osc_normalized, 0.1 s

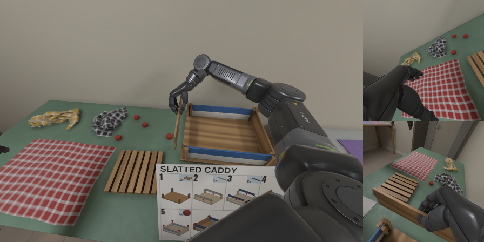R 491 -219 226, -34 17 -93, 44 90 0, 3, tips 15 37 124, 21 55 125, 4 55 124, -13 54 121, -28 52 109. L 401 338 313, 0 0 -100, -98 17 0, 96, tips 15 12 123, 21 -106 124, 4 -106 125, -13 -107 122, -28 -104 102. Base. Head -25 45. Camera 66 -34 628, 64 -30 -71, -42 -91 0

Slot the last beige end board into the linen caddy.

[0.022, -0.069, -0.010, 0.000, 0.000, 0.000, 1.00, 0.000, 0.000, 0.000, 0.000, 0.000, 0.000, 0.000, 0.000, 0.000, 0.000, 0.000, 0.000, 0.000, 0.000, 0.000, 0.001, -0.002, 0.000, 0.000, 0.000, 0.000, -1.00, 0.000, 0.000, 0.000, 0.000, 0.000, 0.000, 0.000, 0.000, 0.000, 0.000, 0.000, 0.000, 0.000, 0.000, 0.000, 0.000, 0.000, 0.000, 0.000, 0.000]
